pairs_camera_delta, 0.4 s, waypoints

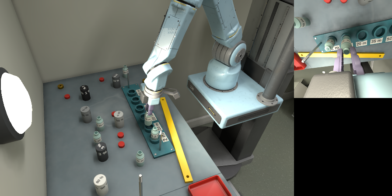R 10 53 871, -13 78 61, -35 -61 71, 17. Camera 736, 0 -76 -65

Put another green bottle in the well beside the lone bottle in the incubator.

position x=+5 y=+5 z=+7 rotation rx=+0.1 ry=+0.1 rz=-0.2 grip=-5
